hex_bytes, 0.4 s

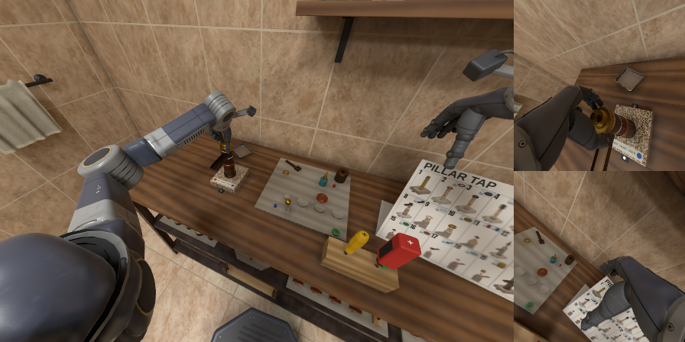R 402 226 310, 0 100 0, 31 0 95, 96, tips 15 -12 123, 21 106 124, 4 106 125, -13 107 122, -28 104 102. L -127 413 578, 0 100 0, 34 0 -94, 57, tips 15 -10 125, 24 -82 125, 6 -82 125, -10 -40 66, -22 -39 60. Base. Head 18 44. Camera 613, 0 70 72, 100 0 0

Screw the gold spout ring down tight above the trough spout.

8007FE7FF80080080000080080080080080080080080080080080080080080080080080080080A8007DA7447FE7D980080082D800800822800800800800800800800800800800800800
